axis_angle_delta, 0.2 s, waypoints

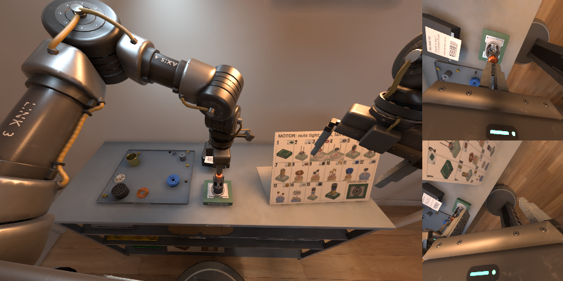R 360 -267 339, 0 0 -100, -64 -77 0, 110. L 431 12 188, 0 1 -100, -100 -10 0, 7. Base. Camera 133 9 589, 73 8 -67, 11 -99 0

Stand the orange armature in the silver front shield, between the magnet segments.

right position: 0.0 0.0 0.0
left position: 0.0 0.1 -0.5; gripper: 0.0
